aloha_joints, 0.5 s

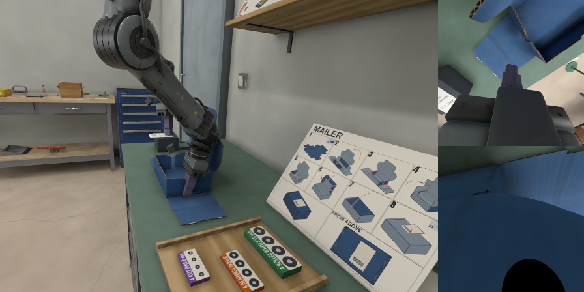R joints -12 7 -34 70 -18 -68 45, 159 -90 20, -26 -1 -97, 10 -100 -1, 6. L joints -9 54 -58 113 -26 -47 51, 139 209 147, 2 -15 -99, -68 -73 10, 0. Torso joints 758. Base. Camera 5 -790 395, 33 90 -29, 94 -33 6
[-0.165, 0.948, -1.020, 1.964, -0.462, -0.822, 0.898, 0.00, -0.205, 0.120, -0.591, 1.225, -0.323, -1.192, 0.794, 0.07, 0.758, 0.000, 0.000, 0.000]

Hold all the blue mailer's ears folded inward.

[-0.336, 1.156, -0.833, 1.796, -0.436, -0.139, 1.349, 0.00, -0.267, 0.079, -0.318, 1.228, -0.590, -1.076, 0.711, 0.00, 0.758, 0.000, 0.000, 0.000]
